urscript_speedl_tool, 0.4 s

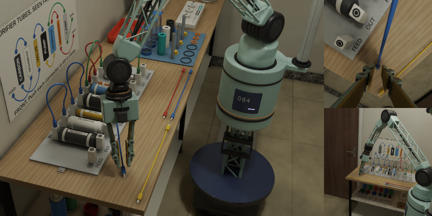R -88 1014 1062, 7 97 -25, 97 -1 24, 23. Base. Camera 1075, 3 59 81, 100 -5 0

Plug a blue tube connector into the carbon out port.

speedl(in_tool([-0.001, 0.000, 0.046, 0.00, 0.00, -0.02]), a=5)
rq_move(221)
set_base([0.000, 0.000, 0.000])
